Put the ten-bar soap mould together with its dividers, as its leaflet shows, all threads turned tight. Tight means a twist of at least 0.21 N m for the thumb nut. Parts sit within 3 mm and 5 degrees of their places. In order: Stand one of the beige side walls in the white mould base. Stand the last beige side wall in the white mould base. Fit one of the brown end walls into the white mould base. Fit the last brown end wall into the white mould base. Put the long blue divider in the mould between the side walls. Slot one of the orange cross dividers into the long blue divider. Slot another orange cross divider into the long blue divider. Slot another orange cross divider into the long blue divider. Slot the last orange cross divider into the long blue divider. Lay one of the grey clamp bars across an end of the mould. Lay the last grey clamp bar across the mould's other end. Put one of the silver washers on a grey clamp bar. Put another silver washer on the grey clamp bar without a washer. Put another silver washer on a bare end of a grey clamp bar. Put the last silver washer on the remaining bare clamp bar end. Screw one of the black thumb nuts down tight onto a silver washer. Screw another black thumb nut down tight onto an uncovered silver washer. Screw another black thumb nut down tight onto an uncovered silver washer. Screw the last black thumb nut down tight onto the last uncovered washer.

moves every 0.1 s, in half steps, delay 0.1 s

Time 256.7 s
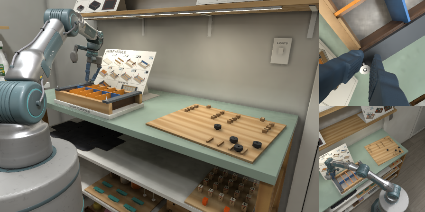C517 R395565579477597498403477487016e404487486

R501506496
R501504496
hold
hold
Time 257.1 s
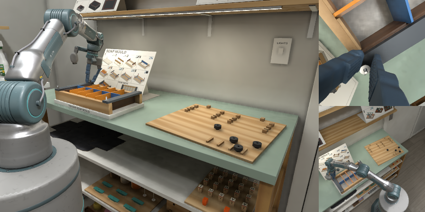C517 R395567579477597498403477487016e404488486

R502496498500500500505
hold
hold
R501498496
R501494496
